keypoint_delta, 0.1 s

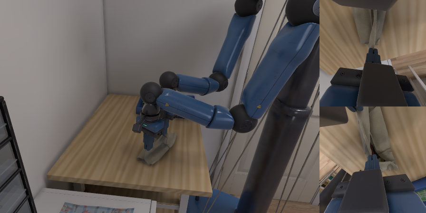R 47 495 769, -2 100 -9, -85 3 53, 2. L -12 494 658, 0 100 4, 80 3 -60, 2. Base. Camera 583, 3 44 90, 100 -6 0

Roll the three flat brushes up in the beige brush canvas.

R514500495501499495493499500 L512499489503501503495500507 B500500500
